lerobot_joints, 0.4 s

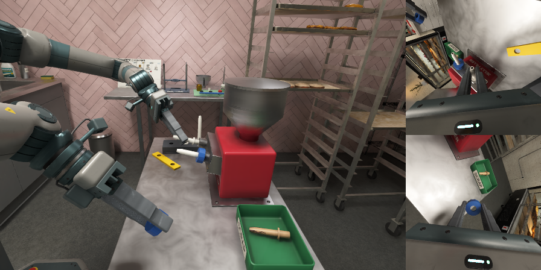R joints 98 48 -121 134 28 -74 -131, 608 -231 125, 71 -1 -71, 58 -58 58, 42. L joints 65 51 -77 121 -134 46 -75, 648 113 138, 57 -54 -61, -18 64 -74, 13. Torso joints 781. Base. Camera 662 -536 440, 7 91 -40, 100 -6 4
{"right_j1.pos": 97.9, "right_j2.pos": 47.7, "right_j3.pos": -121.1, "right_j4.pos": 134.2, "right_j5.pos": 28.0, "right_j6.pos": -73.8, "right_j7.pos": -130.5, "right_grip.pos": 33, "left_j1.pos": 64.6, "left_j2.pos": 51.0, "left_j3.pos": -77.0, "left_j4.pos": 120.7, "left_j5.pos": -134.2, "left_j6.pos": 45.6, "left_j7.pos": -74.9, "left_grip.pos": 10, "t1.pos": 780.6, "forward.pos": 0.0, "left.pos": 0.0, "turn_left.pos": 0.0}

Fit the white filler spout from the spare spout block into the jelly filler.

{"right_j1.pos": 97.9, "right_j2.pos": 47.7, "right_j3.pos": -121.1, "right_j4.pos": 134.2, "right_j5.pos": 28.0, "right_j6.pos": -73.8, "right_j7.pos": -130.5, "right_grip.pos": 25, "left_j1.pos": 65.0, "left_j2.pos": 50.1, "left_j3.pos": -77.2, "left_j4.pos": 118.5, "left_j5.pos": -133.3, "left_j6.pos": 44.7, "left_j7.pos": -76.3, "left_grip.pos": 0, "t1.pos": 780.6, "forward.pos": 0.0, "left.pos": -0.1, "turn_left.pos": 0.0}
